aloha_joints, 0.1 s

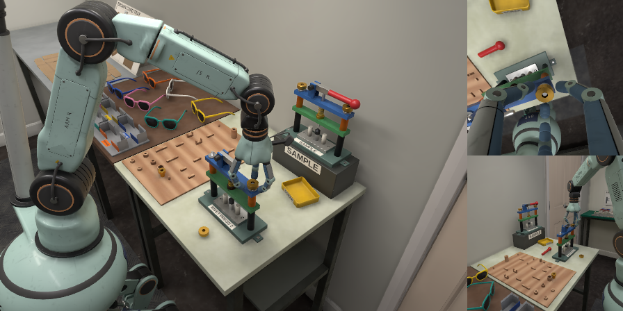R joints 36 7 104 7 61 102, 345 -249 188, 0 0 -100, -79 -62 0, 40, tips 0 -28 147, 24 14 147, -25 14 147. Torso joints 192. Base. Camera -127 -754 813, 50 61 -61, 78 -63 0
[0.635, 0.128, 1.812, 0.124, 1.062, 1.788, 0.28, 0.000, -0.028, 0.147, 0.024, 0.014, 0.147, -0.025, 0.014, 0.147, 0.192, 0.000, 0.000, 0.000]

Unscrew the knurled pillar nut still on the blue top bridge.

[0.635, 0.128, 1.812, 0.124, 1.061, 1.788, 0.26, 0.000, -0.025, 0.147, 0.022, 0.013, 0.147, -0.022, 0.013, 0.147, 0.192, 0.000, 0.000, 0.000]
